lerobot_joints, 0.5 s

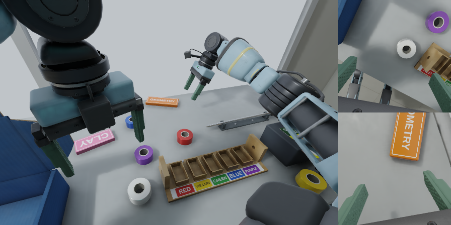R joints 117 50 -58 47 92 -97 -70, 648 -474 872, 16 39 -90, 92 -39 0, 85. L joints 148 2 -84 88 113 -97 89, 427 -68 987, 0 0 -100, 0 -100 0, 110. Torso joints 276. Base. Head -36 36. Camera 224 -51 1192, 65 -48 -59, -59 -81 0
{"right_j1.pos": 116.9, "right_j2.pos": 49.8, "right_j3.pos": -57.8, "right_j4.pos": 46.8, "right_j5.pos": 92.3, "right_j6.pos": -97.0, "right_j7.pos": -69.6, "right_grip.pos": 77, "left_j1.pos": 148.3, "left_j2.pos": 2.1, "left_j3.pos": -84.0, "left_j4.pos": 87.8, "left_j5.pos": 113.1, "left_j6.pos": -97.2, "left_j7.pos": 88.5, "left_grip.pos": 100, "t1.pos": 275.7, "forward.pos": 0.0, "left.pos": 0.0, "turn_left.pos": 0.0, "pan.pos": -36.0, "tilt.pos": 36.1}

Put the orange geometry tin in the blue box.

{"right_j1.pos": 119.8, "right_j2.pos": 42.7, "right_j3.pos": -59.0, "right_j4.pos": 44.4, "right_j5.pos": 86.8, "right_j6.pos": -92.6, "right_j7.pos": -53.4, "right_grip.pos": 77, "left_j1.pos": 148.3, "left_j2.pos": 2.0, "left_j3.pos": -84.0, "left_j4.pos": 87.8, "left_j5.pos": 113.1, "left_j6.pos": -97.2, "left_j7.pos": 88.5, "left_grip.pos": 100, "t1.pos": 275.7, "forward.pos": 0.0, "left.pos": 0.0, "turn_left.pos": 0.0, "pan.pos": -36.0, "tilt.pos": 36.1}
